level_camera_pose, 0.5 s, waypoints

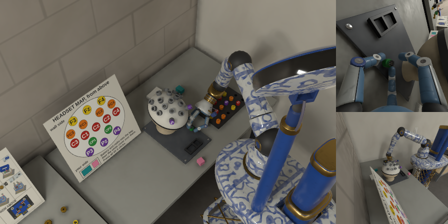R 103 1560 1123, -56 58 -59, -83 -40 39, 35, tips 0 -26 146, 22 13 146, -22 13 147. Base. Camera 2331, -1 79 61, 100 1 0
R526890531444558441417460539035t500500500i500500500m500500500 B500500500

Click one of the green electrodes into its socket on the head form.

R526890531444558441417460539003t500512498i488493496m513492496
